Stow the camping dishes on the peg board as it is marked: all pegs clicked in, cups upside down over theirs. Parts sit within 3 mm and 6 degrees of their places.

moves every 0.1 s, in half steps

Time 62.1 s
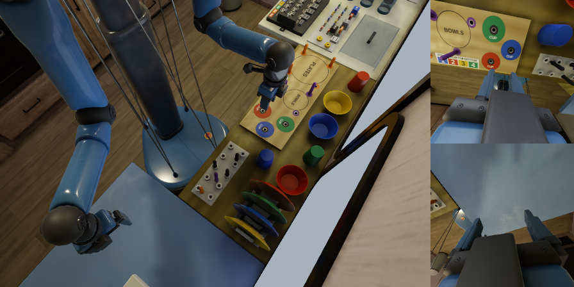C566 R422684266500600500424500435094e414648342 L540691371500600500436500423034e493650432

L431510419500508500500
L431512419498508501500
L431512421498510501500
L431510421498510501500
L431510419499508502500
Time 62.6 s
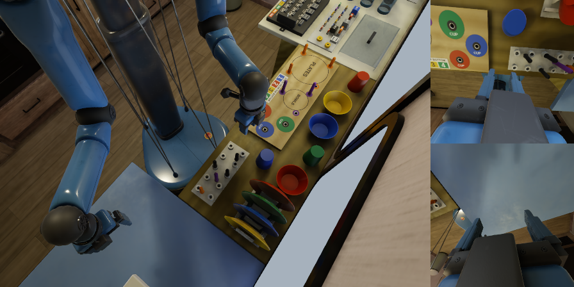C566 R422684266500600500424500435094e414648342 L523693351501600500430501428034e496650423

L431512421501508502500
L431512421500510500500
L431510421498510501500
L431510421499510502500
L431510421499508502500
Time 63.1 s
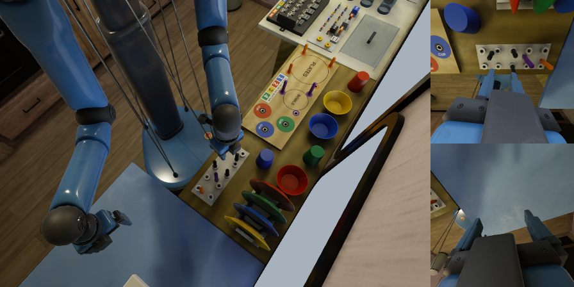C566 R422684266500600500424500435094e414648342 L502697327500600500424501435034e496647406

L431510421498508501500
L433508420498510501500
L434508424500510500500
L444508436500508500500
L459504453
